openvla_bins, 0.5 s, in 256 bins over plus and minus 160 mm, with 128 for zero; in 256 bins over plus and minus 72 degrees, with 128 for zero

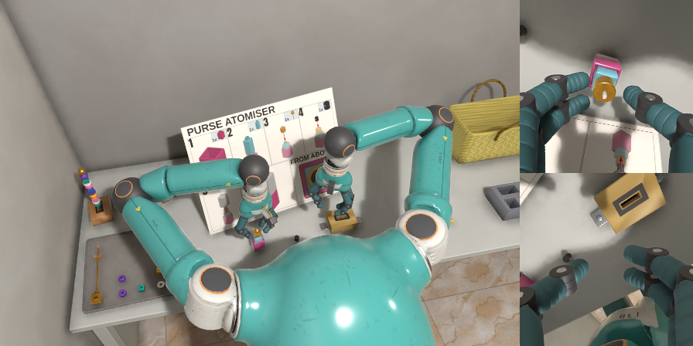R 186 88 1142, 2 68 74, 95 22 -23, 31, tips 0 -25 145, 12 23 147, -12 24 147. L -9 154 1154, 2 68 73, -84 40 -36, 30, tips 0 24 145, 12 -23 146, -12 -23 146. Base. Camera 1034, -3 -68 -73

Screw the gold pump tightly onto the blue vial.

128 128 128 128 128 128 63 128 128 128 128 128 128 128 128 128 130 129 127 127 60 55 61 128 128 128 128 128 128 128 128 128 128 128 128
